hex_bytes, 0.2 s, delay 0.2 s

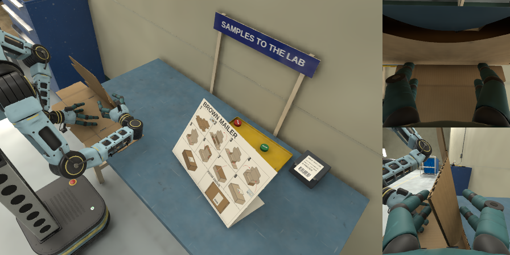R -337 812 888, -67 0 74, 74 -8 67, 59, tips 18 -38 131, 19 37 131, -19 35 131, -19 -38 131. L -463 928 920, 64 44 64, -71 0 71, 112, tips 18 66 131, 19 -67 131, -19 -66 131, -19 66 131. Base. Camera 956, 4 73 68, 100 -6 0

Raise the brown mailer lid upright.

83D8EB82B79081D9C378780080080080080080080080E801800800800800800800800800800184800800800800810801800800800800800800800800800
